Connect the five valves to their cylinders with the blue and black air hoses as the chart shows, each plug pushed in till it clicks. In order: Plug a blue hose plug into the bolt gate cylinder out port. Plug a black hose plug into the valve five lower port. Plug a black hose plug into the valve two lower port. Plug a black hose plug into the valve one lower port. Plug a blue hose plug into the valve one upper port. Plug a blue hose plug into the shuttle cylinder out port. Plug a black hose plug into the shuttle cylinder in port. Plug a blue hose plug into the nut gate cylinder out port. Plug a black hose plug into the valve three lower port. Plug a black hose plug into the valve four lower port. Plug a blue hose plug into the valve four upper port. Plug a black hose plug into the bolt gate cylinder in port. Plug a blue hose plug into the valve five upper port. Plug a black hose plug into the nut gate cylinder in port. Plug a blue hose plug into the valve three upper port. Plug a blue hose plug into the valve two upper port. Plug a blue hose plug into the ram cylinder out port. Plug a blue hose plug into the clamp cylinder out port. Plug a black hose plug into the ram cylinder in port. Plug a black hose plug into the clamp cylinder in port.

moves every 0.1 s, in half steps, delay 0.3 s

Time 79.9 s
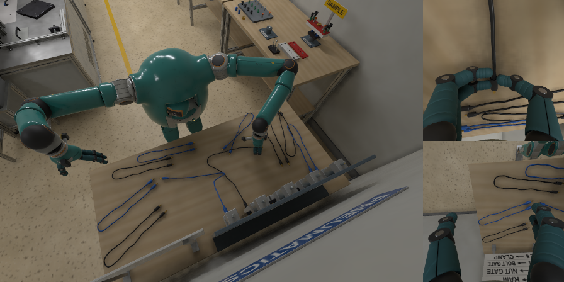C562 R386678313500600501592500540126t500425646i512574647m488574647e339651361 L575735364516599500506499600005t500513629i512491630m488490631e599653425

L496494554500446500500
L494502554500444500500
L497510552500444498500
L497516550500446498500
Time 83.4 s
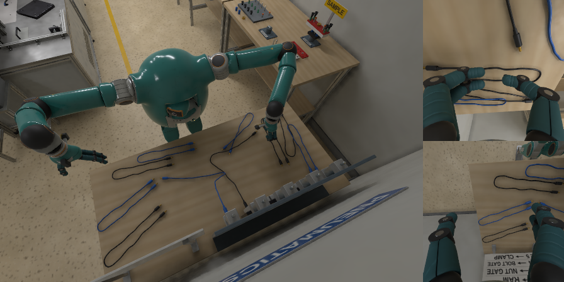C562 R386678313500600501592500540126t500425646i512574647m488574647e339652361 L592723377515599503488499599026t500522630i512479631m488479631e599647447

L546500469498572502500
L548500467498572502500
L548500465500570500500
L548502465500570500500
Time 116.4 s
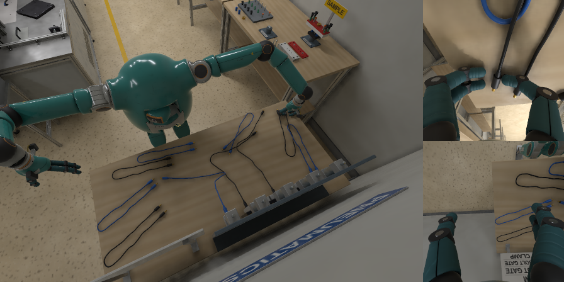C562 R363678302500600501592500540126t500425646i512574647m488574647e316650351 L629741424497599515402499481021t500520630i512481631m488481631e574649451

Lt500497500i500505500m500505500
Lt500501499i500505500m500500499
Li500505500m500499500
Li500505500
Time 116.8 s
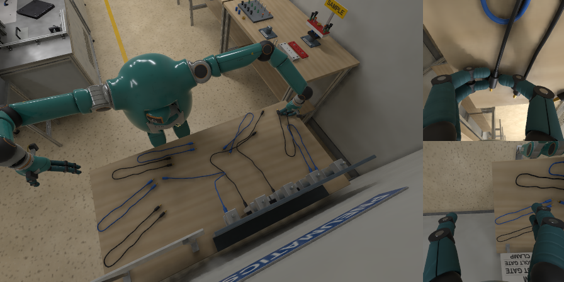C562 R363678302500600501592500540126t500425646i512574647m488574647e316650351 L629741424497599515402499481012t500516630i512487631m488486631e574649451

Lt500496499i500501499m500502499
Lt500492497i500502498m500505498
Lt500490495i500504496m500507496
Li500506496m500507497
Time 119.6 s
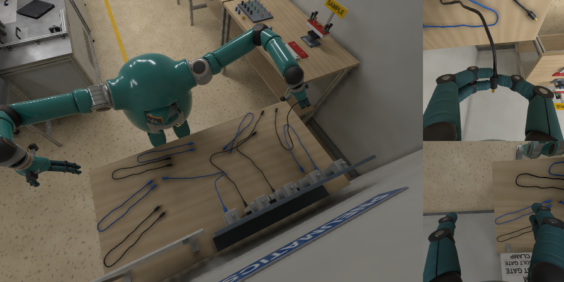C562 R363678302500600501592500540126t500425646i512574647m488574647e316650351 L622678399557581512480499598006t500513629i512492630m488489630e566636463

L491398481498514436500
L495400486496508434500
L495400490494504433500t500489493i500509495m500510495e498500504
L496398494494502435500t500488492i500510494m500511494
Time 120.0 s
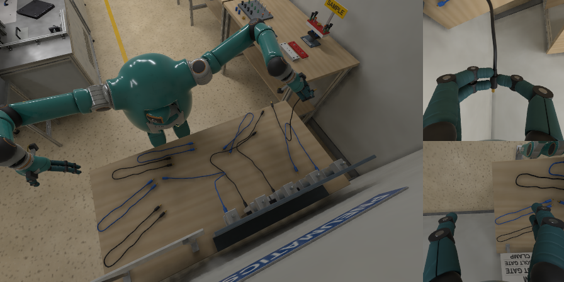C562 R363678302500600501592500540126t500425646i512574647m488574647e316650351 L620655393585553496505499600005t500513629i512492630m488489630e562634469

L498390496496500444500t500486491i500512493m500512493
L500384500497500454500
L502380500498500468500t500487492i500511494m500511494
L502378500497500480500t500485491i500512493m500513494
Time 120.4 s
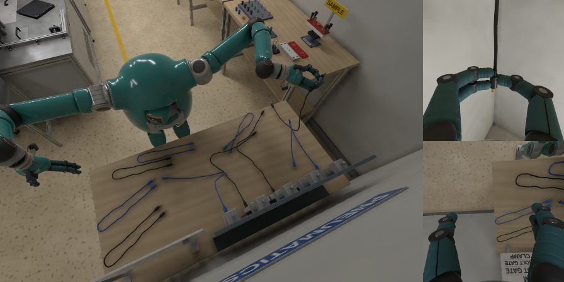C562 R363678302500600501592500540126t500425646i512574647m488574647e316650351 L619632391599508493507499600005t500513629i512492630m488489630e561633470

L500384498499500490500t500488493i500510495m500510495
L500396498t500489493i500509495
L500410500m500510495
L500422500t500488492i500510494
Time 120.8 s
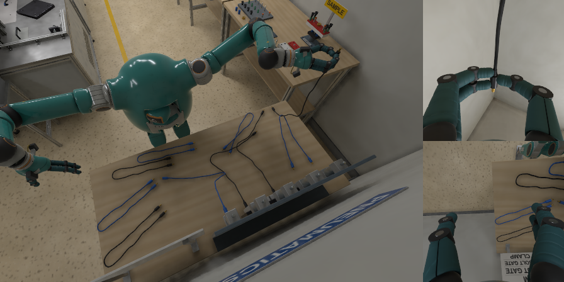C562 R363678302500600501592500540126t500425646i512574647m488574647e316650351 L619606391599487493507500600005t500513630i512492631m488489631e562633468

L500438500t500488493
L500454500t500489493
L500474500
L500490500
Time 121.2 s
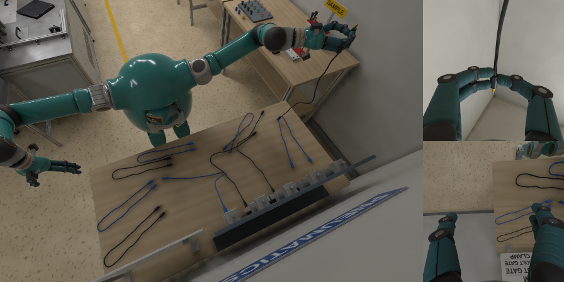C562 R363678302500600501592500540126t500425646i512574647m488574647e316650351 L620586391599487493507499600005t500513630i512492631m488489631e568635457

hold
hold
hold
hold
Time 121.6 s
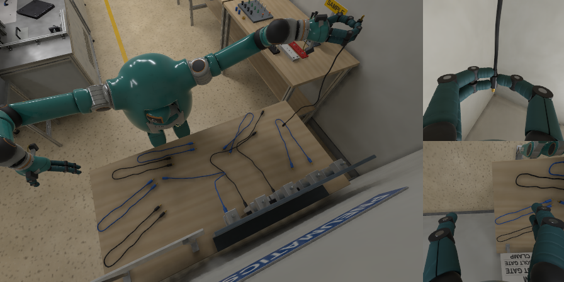C562 R363678302500600501592500540126t500425646i512574647m488574647e316650351 L620582391599487493507499600005t500513630i512493631m488489631e569635455

hold
hold
hold
hold
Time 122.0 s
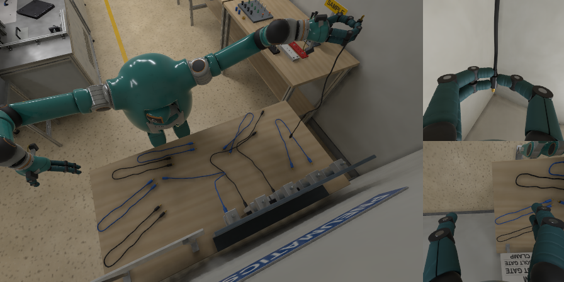C562 R363678302500600501592500540126t500425646i512574647m488574647e316650351 L620582391599486493507499600005t500513630i512493631m488489631e569635455

hold
hold
hold
hold
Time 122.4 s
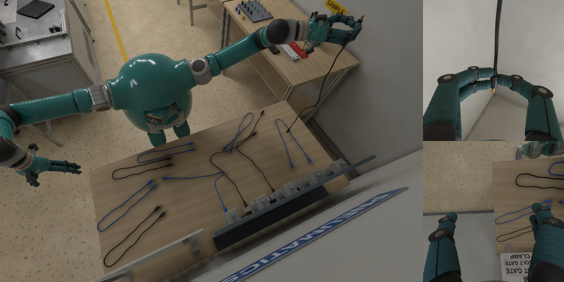C562 R363678302500600501592500540126t500425646i512574647m488574647e316650351 L620582391599486493507499600005t500513630i512493631m488489631e569635455

hold
hold
hold
hold
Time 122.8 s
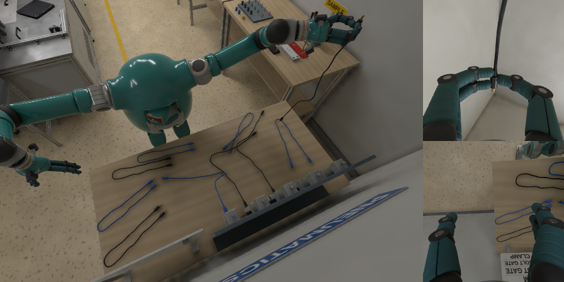C562 R363678302500600501592500540126t500425646i512574647m488574647e316650351 L620582391599486493507499600005t500513630i512493631m488489631e569635455

hold
hold
hold
hold
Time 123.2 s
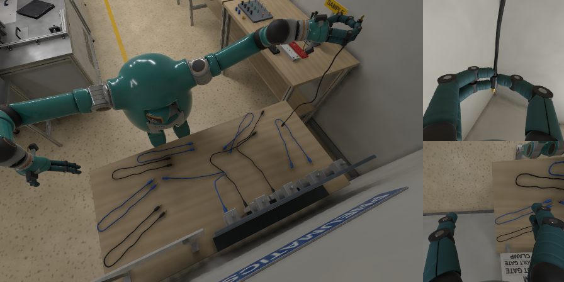C562 R363678302500600501592500540126t500425646i512574647m488574647e316650351 L620582391599486493507499600005t500513630i512493631m488489631e569635455

hold
hold
hold
hold
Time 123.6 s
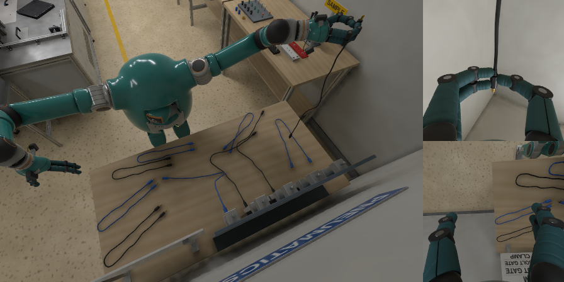C562 R363678302500600501592500540126t500425646i512574647m488574647e316650351 L620582391599486493507499600005t500513630i512493631m488489631e569635455

hold
hold
hold
hold
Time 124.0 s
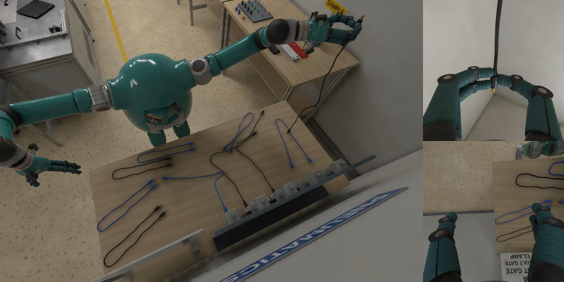C562 R363678302500600501592500540126t500425646i512574647m488574647e316650351 L620582391599486493507499600005t500513630i512493631m488489631e569635455

hold
hold
hold
hold
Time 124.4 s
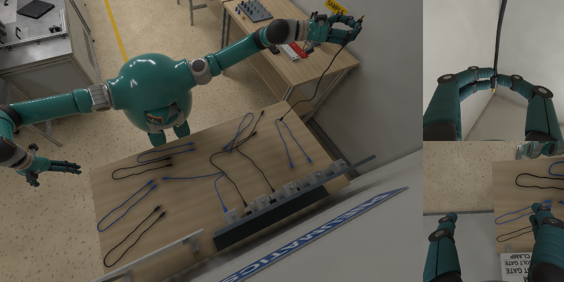C562 R363678302500600501592500540126t500425646i512574647m488574647e316650351 L620582391599486493507499600005t500513630i512493631m488489631e569635455

hold
hold
hold
hold
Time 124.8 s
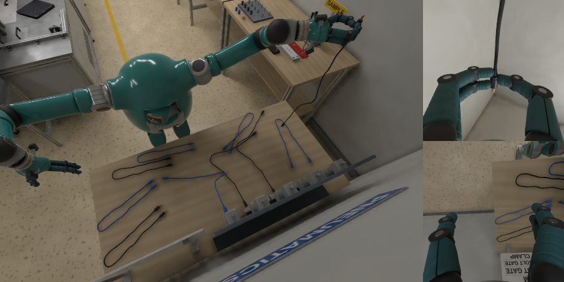C562 R363678302500600501592500540126t500425646i512574647m488574647e316650351 L620582391599486493507499600005t500513630i512493631m488489631e569635455

hold
hold
hold
hold
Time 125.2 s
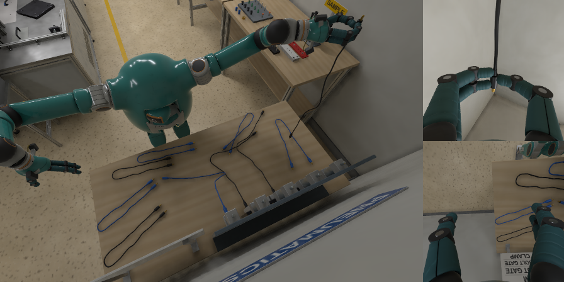C562 R363678302500600501592500540126t500425646i512574647m488574647e316650351 L620582391599486493507499600005t500513630i512493631m488489631e569635455

hold
hold
hold
hold
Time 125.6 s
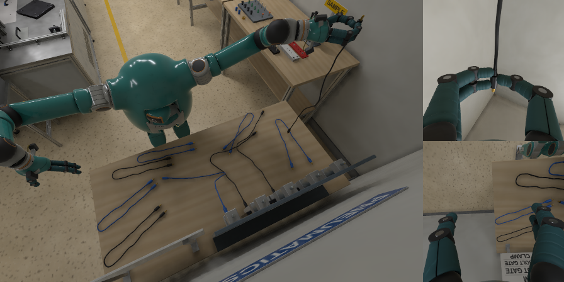C562 R363678302500600501592500540126t500425646i512574647m488574647e316650351 L620582391599486493507499600005t500513630i512493631m488489631e569635455

hold
hold
hold
hold
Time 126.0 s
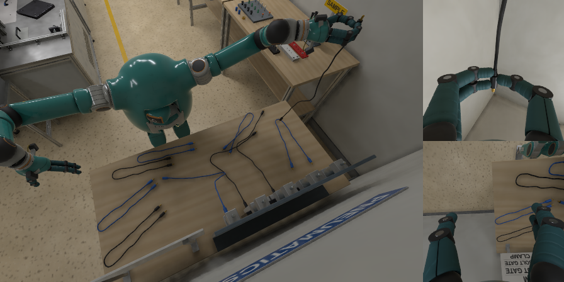C562 R363678302500600501592500540126t500425646i512574647m488574647e316650351 L620582391599486493507499600005t500513630i512493631m488489631e569635455

hold
hold
hold
hold
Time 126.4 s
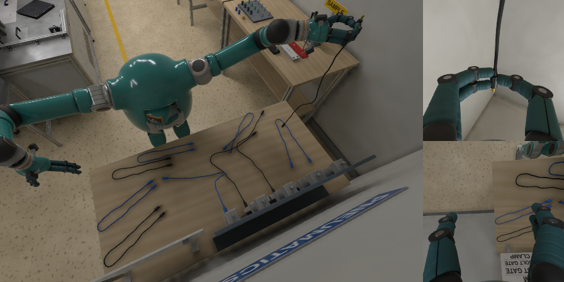C562 R363678302500600501592500540126t500425646i512574647m488574647e316650351 L620582391599486493507499600005t500513630i512493631m488489631e569635455

hold
hold
hold
hold
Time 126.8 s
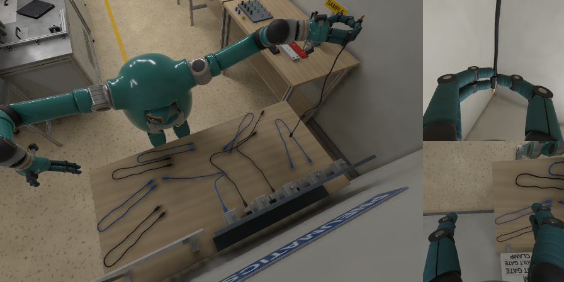C562 R363678302500600501592500540126t500425646i512574647m488574647e316650351 L620582391599486493507499600005t500513630i512493631m488489631e569635455

hold
hold
hold
hold
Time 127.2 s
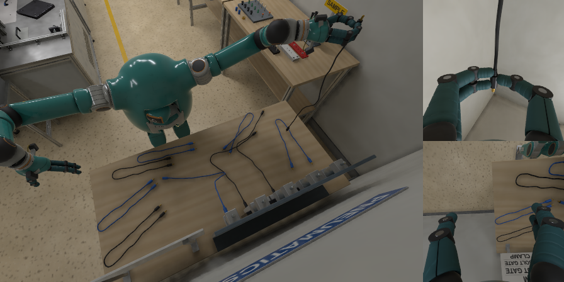C562 R363678302500600501592500540126t500425646i512574647m488574647e316650351 L620582391599486493507499600005t500513630i512493631m488489631e569635455

hold
hold
hold
hold
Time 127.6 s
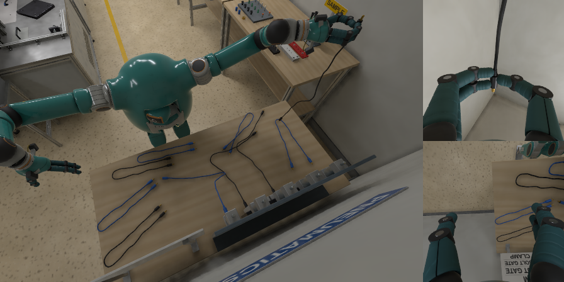C562 R363678302500600501592500540126t500425646i512574647m488574647e316650351 L620582391599486493507499600005t500513630i512493631m488489631e569635455

hold
hold
hold
hold
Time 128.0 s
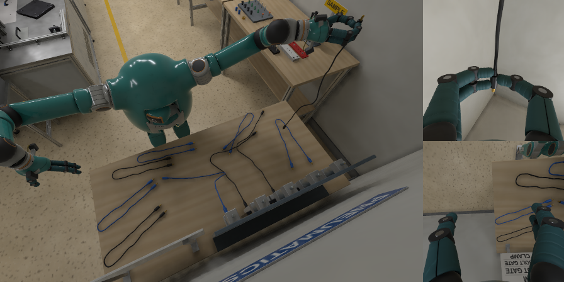C562 R363678302500600501592500540126t500425646i512574647m488574647e316650351 L620582391599486493507499600005t500513630i512493631m488489631e569635455

hold
hold
hold
hold
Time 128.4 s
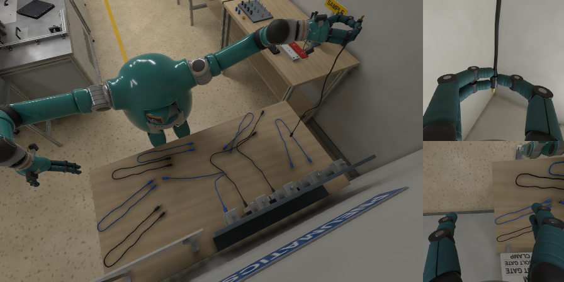C562 R363678302500600501592500540126t500425646i512574647m488574647e316650351 L620582391599486493507499600005t500513630i512493631m488489631e569635455

hold
hold
hold
hold
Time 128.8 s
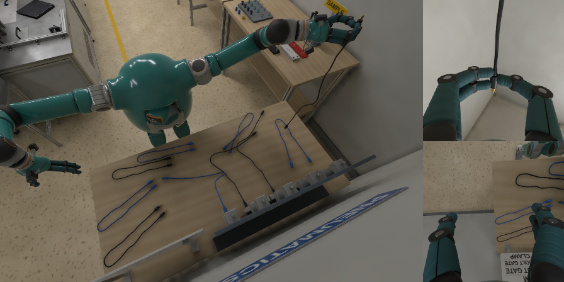C562 R363678302500600501592500540126t500425646i512574647m488574647e316650351 L620582391599486493507499600005t500513630i512493631m488489631e569635455

hold
hold
hold
hold
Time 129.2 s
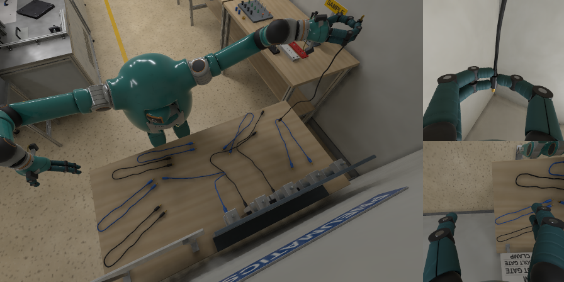C562 R363678302500600501592500540126t500425646i512574647m488574647e316650351 L620582391599486493507499600005t500513630i512493631m488489631e569635455

hold
hold
hold
hold
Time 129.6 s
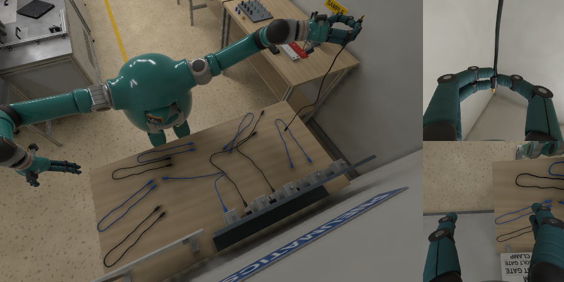C562 R363678302500600501592500540126t500425646i512574647m488574647e316650351 L620582391599486493507499600005t500513630i512493631m488489631e569635455

hold
hold
hold
hold
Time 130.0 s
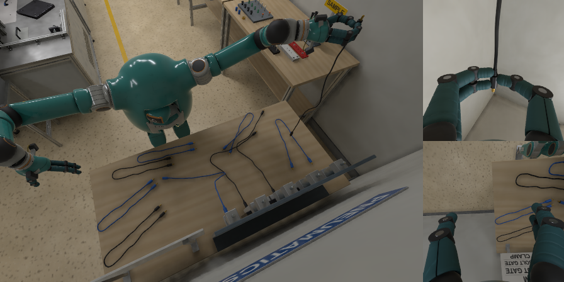C562 R363678302500600501592500540126t500425646i512574647m488574647e316650351 L620582391599486493507499600005t500513630i512493631m488489631e569635455

hold
hold
hold
hold
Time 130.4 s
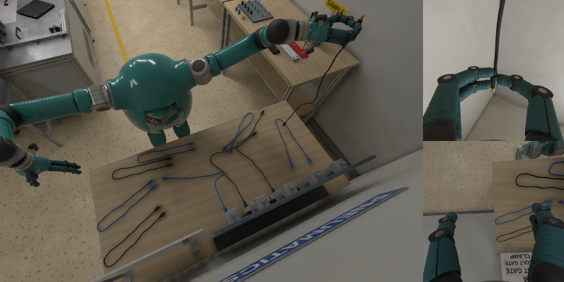C562 R363678302500600501592500540126t500425646i512574647m488574647e316650351 L620582391599486493507499600005t500513630i512493631m488489631e569635455

hold
hold
hold
hold
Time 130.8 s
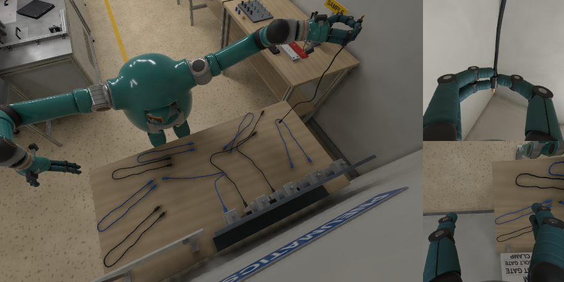C562 R363678302500600501592500540126t500425646i512574647m488574647e316650351 L620582391599486493507499600005t500513630i512493631m488489631e569635455

hold
hold
hold
hold
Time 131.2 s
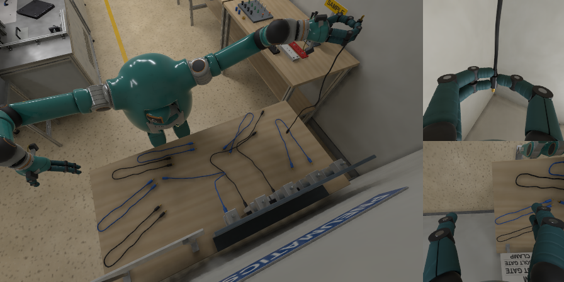C562 R363678302500600501592500540126t500425646i512574647m488574647e316650351 L620582391599486493507499600005t500513630i512493631m488489631e569635455

hold
hold
hold
hold
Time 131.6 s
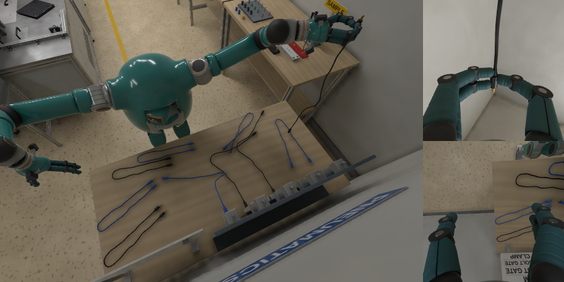C562 R363678302500600501592500540126t500425646i512574647m488574647e316650351 L620582391599486493507499600005t500513630i512493631m488489631e569635455

hold
hold
hold
hold
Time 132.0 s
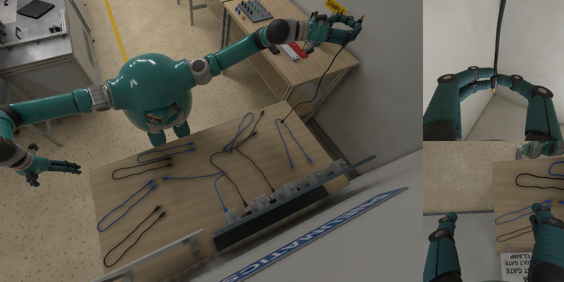C562 R363678302500600501592500540126t500425646i512574647m488574647e316650351 L620582391599486493507499600005t500513630i512493631m488489631e569635455

hold
hold
hold
hold
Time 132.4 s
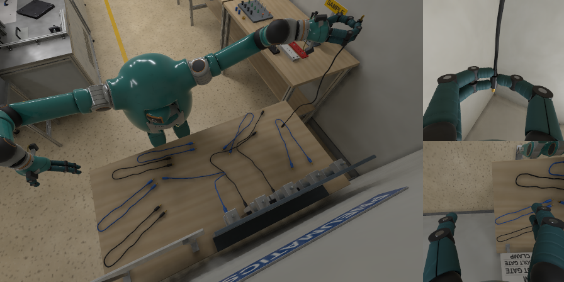C562 R363678302500600501592500540126t500425646i512574647m488574647e316650351 L620582391599486493507499600005t500513630i512493631m488489631e569635455

hold
hold
hold
hold
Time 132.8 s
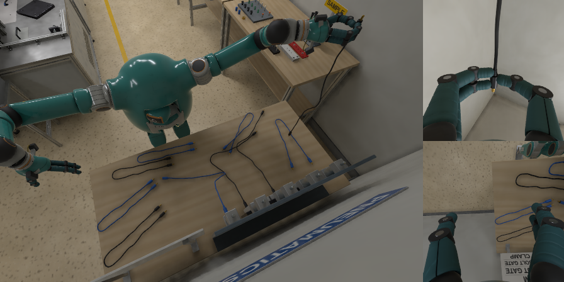C562 R363678302500600501592500540126t500425646i512574647m488574647e316650351 L620582391599486493507499600005t500513630i512493631m488489631e569635455

hold
hold
hold
hold
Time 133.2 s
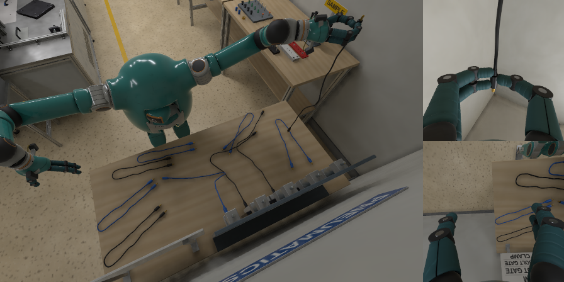C562 R363678302500600501592500540126t500425646i512574647m488574647e316650351 L620582391599486493507499600005t500513630i512493631m488489631e569635455

L494500500499500488500
L488502499498500474500
L476504500498500466500
L462506500498500464500e479494541
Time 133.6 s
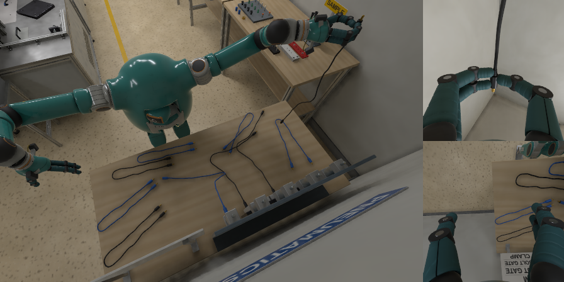C562 R363678302500600501592500540126t500425646i512574647m488574647e316650351 L619582391598483493507500600005t500513630i512493631m488489631e569635456

L444506498500502476500e491500519
L432504498499506492500e497502508
L436500502498520500500t500488492
L448502503500532500500t500486491i500511493m500512493
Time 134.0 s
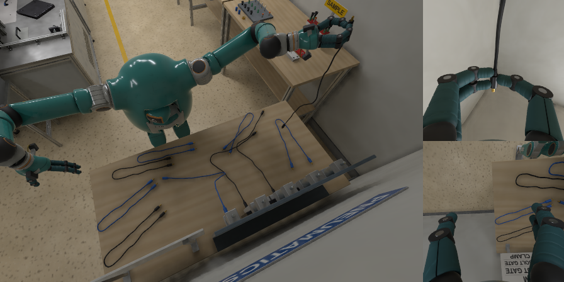C562 R363678302500600501592500540126t500425646i512574647m488574647e316650351 L613583391592462493507499600005t500513630i512493631m488489631e565634463

L456500505500534500500t500485491i500512493m500513493
L460504503500528502500t500485490i500513492m500513492
L464504500500516502500t500486491i500512493m500512493
L468504498t500488493i500510495m500510495
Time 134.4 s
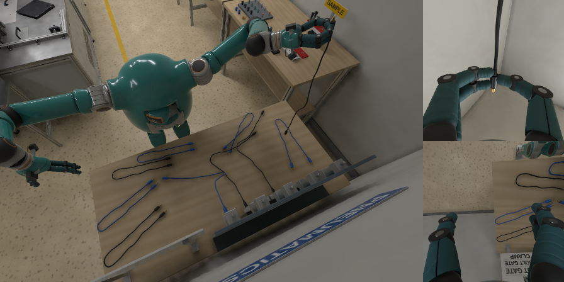C562 R363678302500600501592500540126t500425646i512574647m488574647e316650351 L600583391589460479523500597005t500513630i512493631m488489631e561633471

L480512499
L492522499i500510494
L500526502
L502522500
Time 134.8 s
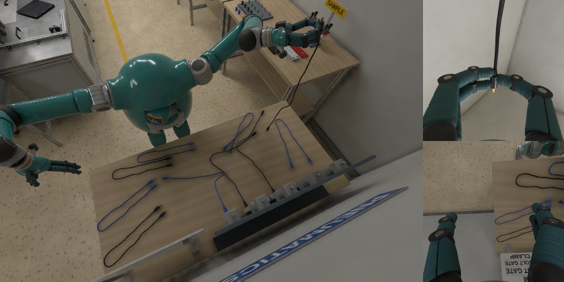C562 R363678302500600501592500540126t500425646i512574647m488574647e316650351 L592584391587461470533500595005t500513630i512493631m488489631e557633477

L502520500
L500520500
L500518500
L500516500
